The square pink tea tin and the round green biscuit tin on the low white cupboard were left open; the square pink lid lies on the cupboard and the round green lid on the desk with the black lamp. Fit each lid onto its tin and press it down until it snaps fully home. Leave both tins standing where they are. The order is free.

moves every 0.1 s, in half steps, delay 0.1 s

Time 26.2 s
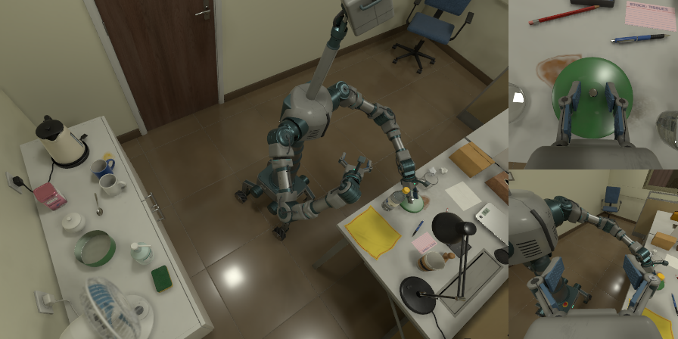C558 R626738413539522589592491462096e559791372 L752844417540572443418500443042e708787524

L497498501500500500490
L499498502500500500490
L497500501500500500467
hold
hold
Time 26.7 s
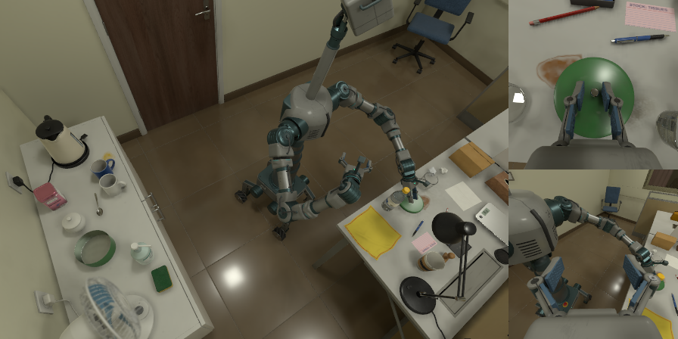C558 R625738413539522589592491462096e559791372 L752843417540572443418500443024e708787524

hold
hold
hold
L499482502
L501462503
L502428501
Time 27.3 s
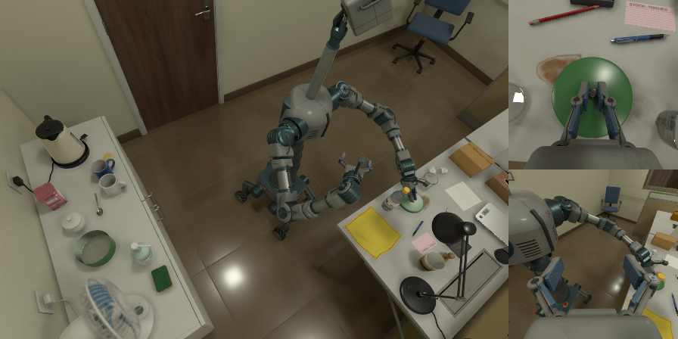C558 R625738413539522589592491462096e559791372 L752843418540572443418500443014e708787525

L498408504
L498396504
L499396502
L499396502e512454497
L498396504e512452499
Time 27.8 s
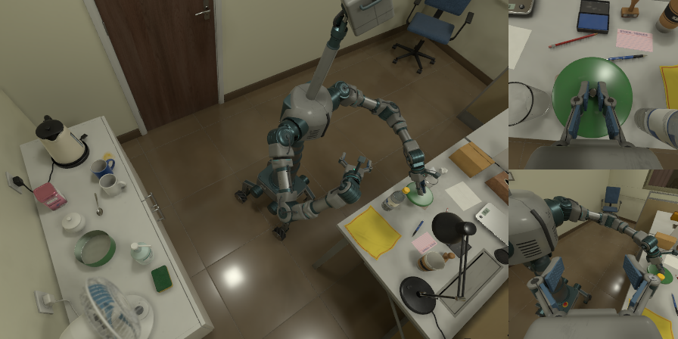C558 R626738413539522589592491462096e559791372 L752820418540572443418500443014e712778527

L495396511500498500500
L488398519
L480400531500496500500
L471404542500494500500
L462412553500492500500
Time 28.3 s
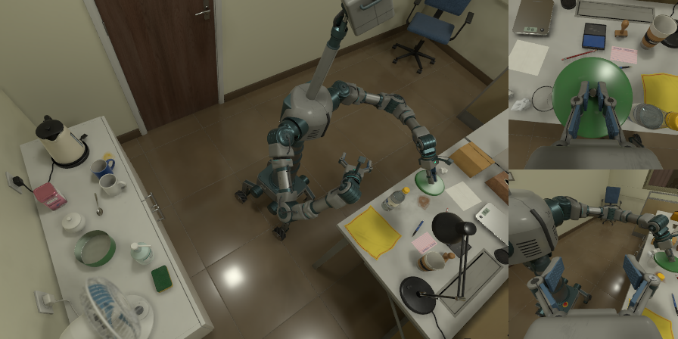C558 R626738413539522589592491462096e559791372 L751795421541572444419500441014e714766531

L456420561501490503500
L451424568501488503500
L447428571500488500500
L446432573500488500500
L446432573502488501500e494468539
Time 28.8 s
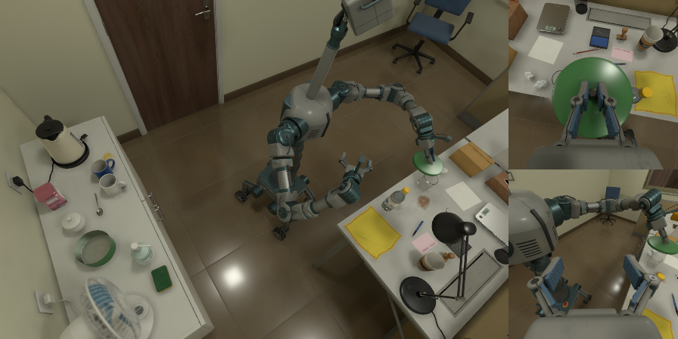C558 R626738413539522589592491462096e559791372 L739771439547571448425500433014e714758544

L447432571502488501500e493464532
L452434566502488501500
L462450551501490503500
L475468533
L487484514500498500500
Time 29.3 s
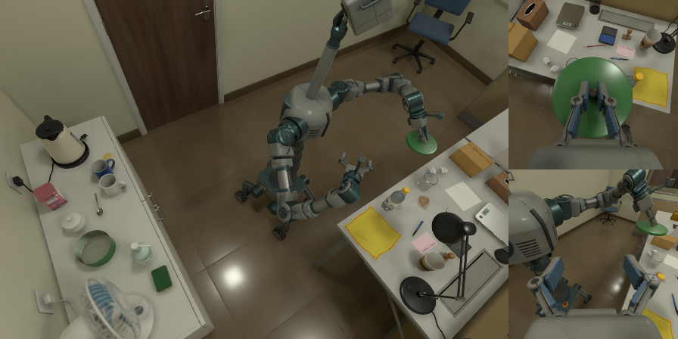C558 R626738413539522589592491462096e559791372 L727755457552572453433500426014e712750554

hold
hold
hold
hold
B498498495
B494494485
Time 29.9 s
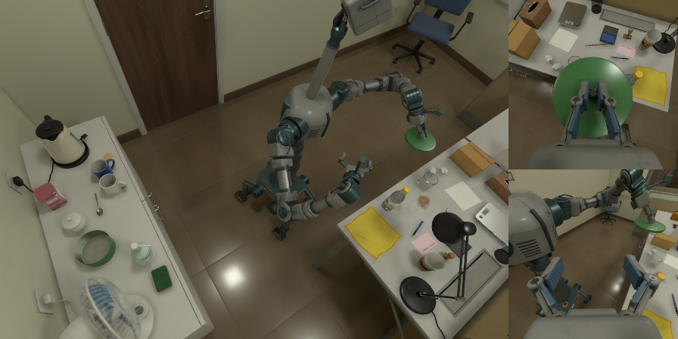C558 R626738413539522589592491462096e559791372 L726753459552572454434500425014e712750554

B490489475
B486485465
R487498494 B481482456
B478479448
B475476440
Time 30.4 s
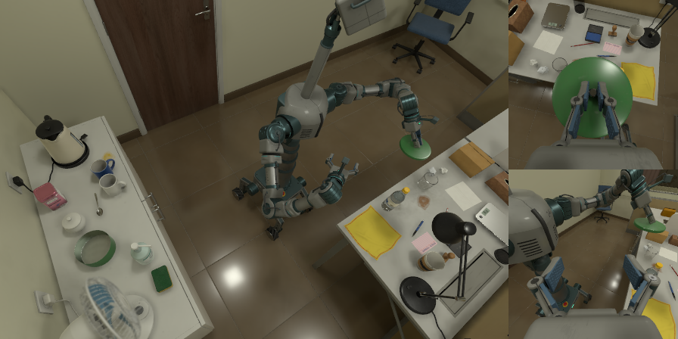C558 R611738410547523585588491454096e536791376 L715753447547572449427499432014e709750539

L495494502 B472474433
B469473428
B468471425
B467470422
B466470421
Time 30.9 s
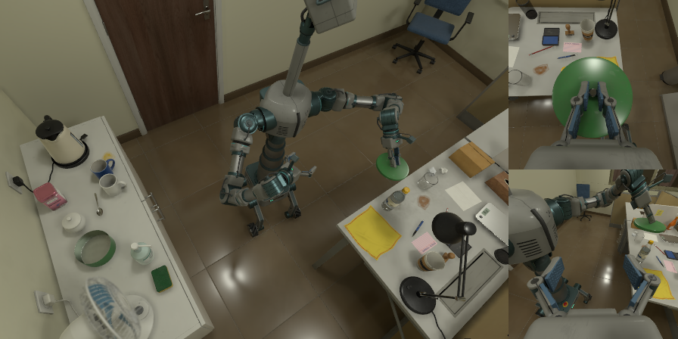C558 R563738408569522569572491431096e486791394 L673753415532572438411500454014e694750508

B466471422
B468471425
B470472428
B472474433
B474476439
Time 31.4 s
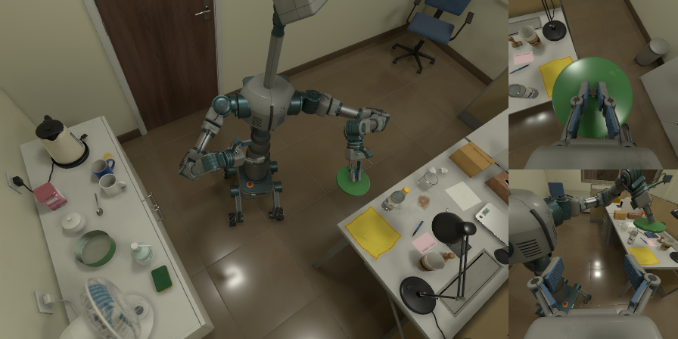C558 R514738420586522546549491413096e437791429 L621753395513572432402500482014e670750478

B477479446
B481482454
B485486464
B489490474
B494494484
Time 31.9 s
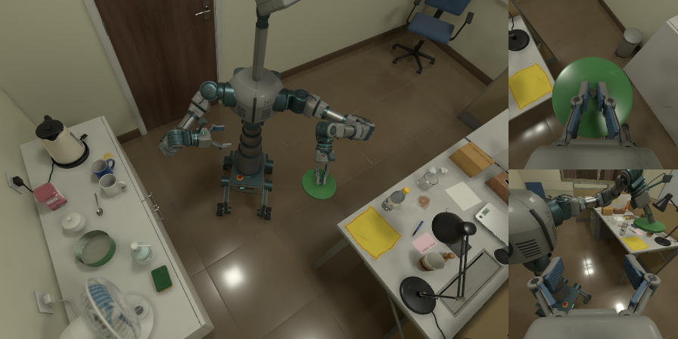C558 R484738437593522528531491405096e411791460 L585752391499572430400500501014e649750463

B498497493
B503495492
B508489483
B513480471
B517472460
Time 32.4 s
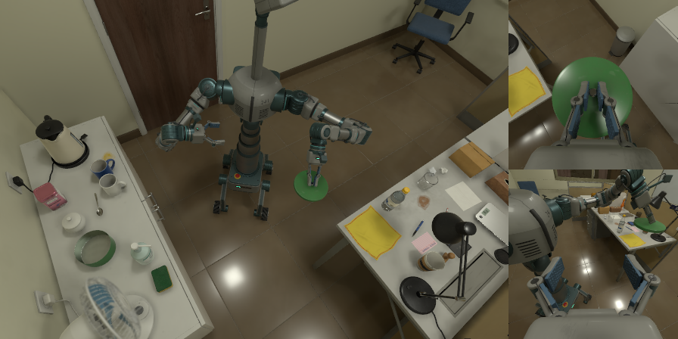C558 R480738439594523524527491404096e404791466 L578753389495572430400499506014e642750457

B521466450
B523461441
B526457433
B528454428
B529452425
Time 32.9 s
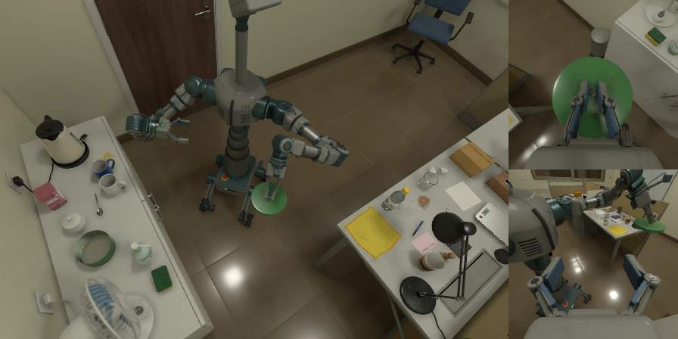C558 R444738439597522506509491401096e373792483 L531753372483572433403500524014e603749423

B528451424
B528452426
B527453428
B526456432
B523461440
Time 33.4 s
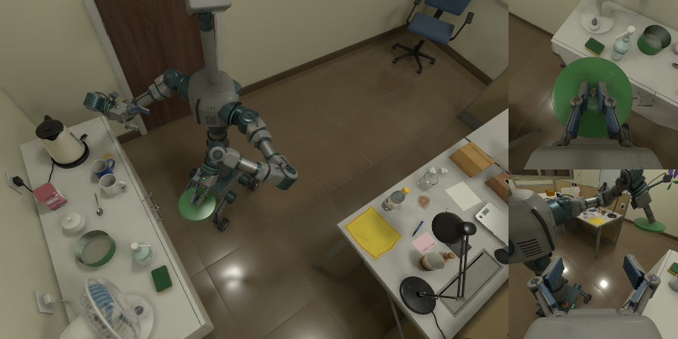C558 R394738453595522479480491402096e338791514 L459753364465572440414500551014e543749393

B521467448
B517473458
B513480468
B508488480
B503495492
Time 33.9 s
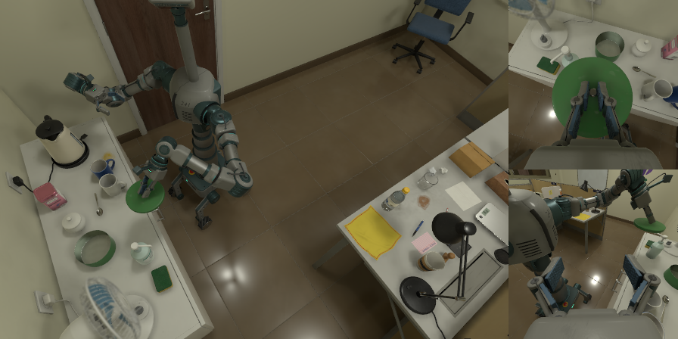C558 R359738473589522459460491409096e321791539 L404753372453572449426500568014e500750384

hold
hold
hold
hold
hold
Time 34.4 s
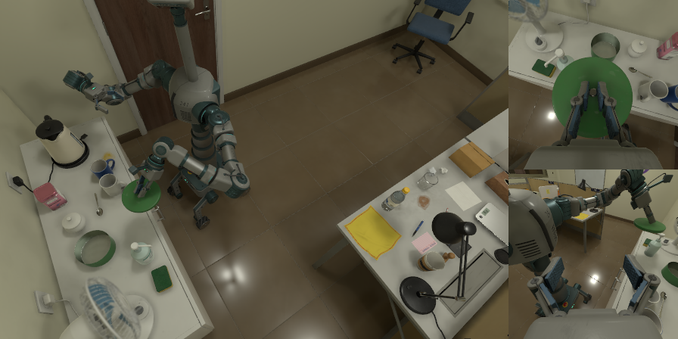C558 R359738473588523458459491409096e320791541 L402753372452572450427499569014e498750383

hold
hold
hold
hold
L490504498
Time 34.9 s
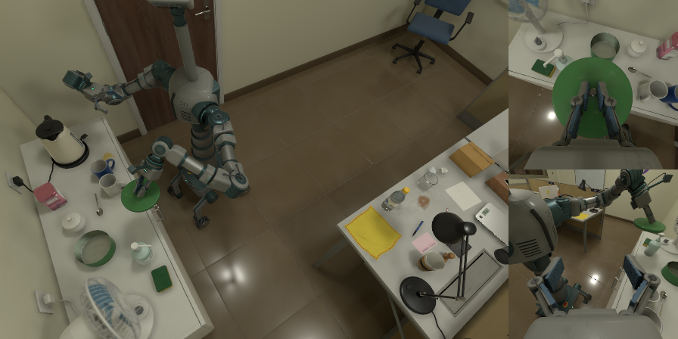C558 R358738474588522458459491409096e320791541 L401753373452572449427500569014e497750383

L476512494
L454526484500498500500
L438540477
L429550473
L429554473497498501500
